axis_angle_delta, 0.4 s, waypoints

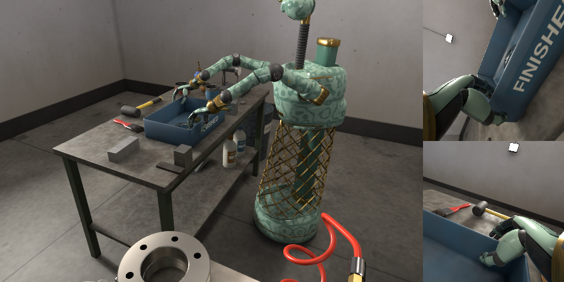R 590 -292 805, 44 30 -85, 67 -74 8, 36, tips 13 15 104, 18 64 106, 3 64 105. L 579 58 805, 35 12 -93, -66 74 -15, 37, tips 13 -15 105, 18 -64 105, 4 -64 105. Camera 854 1156 1352, -26 -84 -48, -95 30 0

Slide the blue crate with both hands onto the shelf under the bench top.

right position: 0.4 0.2 -1.5; rotation: 0.46 0.31 0.83 0.2; gripper: 2.2; thumb: 0.0 0.6 0.0; index: 0.0 -0.9 0.0; middle: 0.0 -0.8 0.0
left position: 0.3 0.0 -1.4; rotation: -0.51 -0.39 -0.77 0.7; gripper: 2.3; thumb: 0.0 -0.6 0.0; index: 0.0 0.8 0.0; middle: 0.0 0.8 0.0
